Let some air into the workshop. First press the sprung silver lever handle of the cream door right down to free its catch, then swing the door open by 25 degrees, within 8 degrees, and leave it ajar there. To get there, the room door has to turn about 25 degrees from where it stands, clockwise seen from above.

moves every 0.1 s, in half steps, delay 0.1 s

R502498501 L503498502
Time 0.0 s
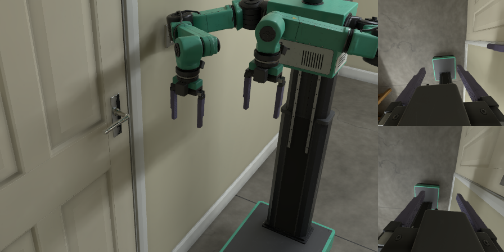C531 R503679549500600500415500553080e498628623 L555657526500600500416500553080e629606523

R500498500499500502500
R487498497493500505500
R463498492483500512500e499518524
R439492487471498521500e499530537
R413482491465498531500e500532551
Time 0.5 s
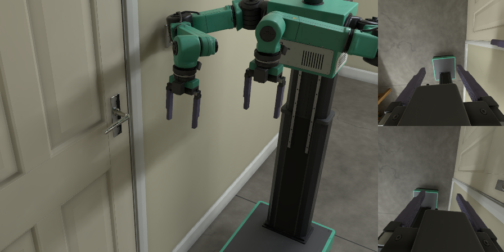C531 R497679547494599491415500553080e497630625 L555657526500600500416500553080e629606523

R392462499464498543500e503528558 L502498501
R503492502497500500500 L504494508
R502492504
hold
L502498507
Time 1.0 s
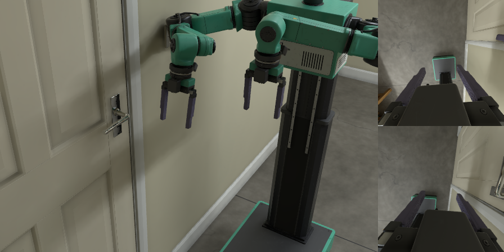C531 R494678545491599486415499553080e497632629 L555657526500600500416500554080e629606523

hold
R497494500499500504500
R482488484496498512500
R468484463491496518500
R453482443487496526500 L500500500
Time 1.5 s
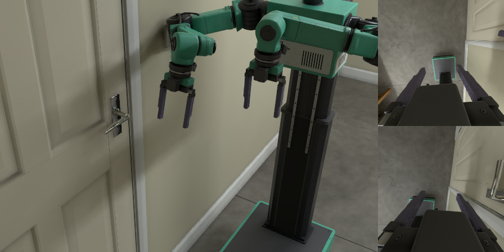C531 R491676543485597483415496552080e497632627 L555656527500600500416500554080e629606523

R444478428485494532500
R442472424486494534500
R449472435485496532500
R461476452487496526500
R473482469491496518500
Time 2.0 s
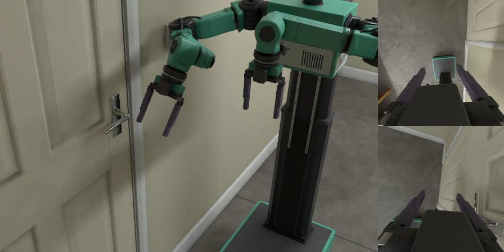C531 R477671525461587471416479550080e500632617 L554657526500600500415500553080e629606523

hold
R500496497
hold
hold
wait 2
R505498504
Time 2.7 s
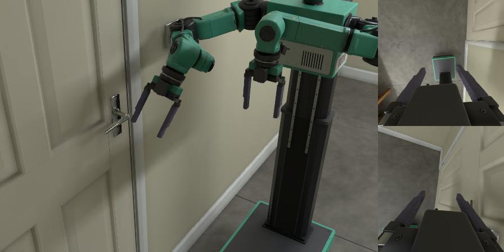C531 R474669522457584468416476549080e501632615 L555657526500600500415500553080e629606523

hold
L503498500
hold
hold
hold
Re506514492
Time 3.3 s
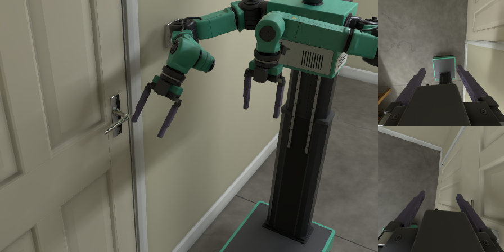C531 R475669522457584468416476549080e500632615 L555657526500600500416500553080e629606523

R504496501e515540487
Re524556479
Re531558476
Re537556473
Re541552471
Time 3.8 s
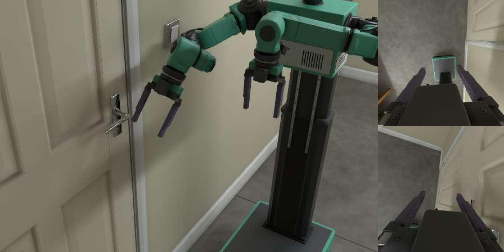C531 R475669522457584468416476549080e505642612 L555656526500600500415500553080e629606523

R500498503e546548467
Re551542464 L503498502
Re555536462
Re558528459
Re561522459
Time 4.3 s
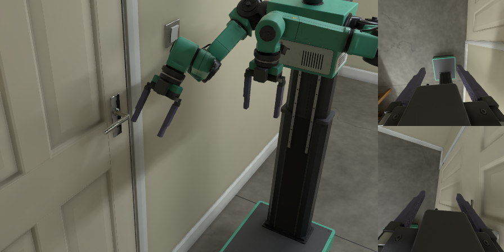C531 R475669522457584468416476549080e518655603 L555657526500600500415500553080e629606523

Re559514460
R502498501e539506472
R502498501
hold
hold
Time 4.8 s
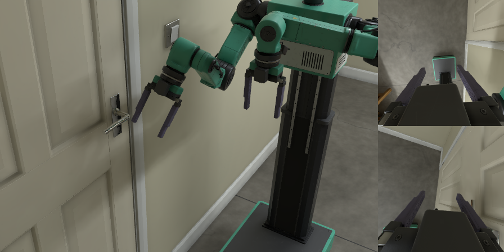C531 R475669522457584468416476549080e530659596 L555657526500600500416500553080e629606523

R492486517497500508462
R483474535495498513500
R474464553492498517500
R467454565491496521500
R464452568490496523500
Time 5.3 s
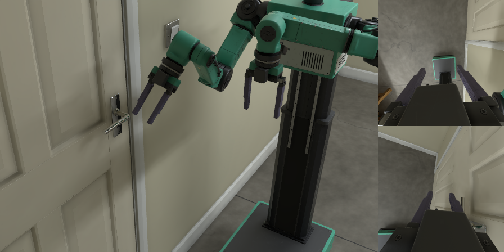C531 R470663530449578463418470549042e528663601 L555657526500600500415500553080e629606523

R463452567490496523500
R463452567490496523500
R465454567490496523500
R473460557492498519500
R478466544495500516500
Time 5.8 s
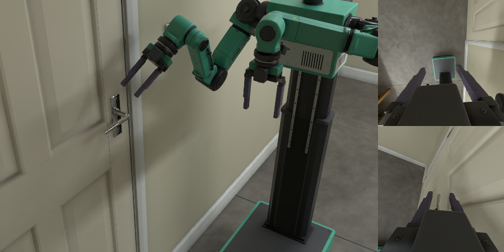C531 R460651548436561454424458549042e525669615 L555657526500600500415500553080e629606523

R485476532497500510500
R491484521498498506500
R497492510
R500498503499500502500
hold
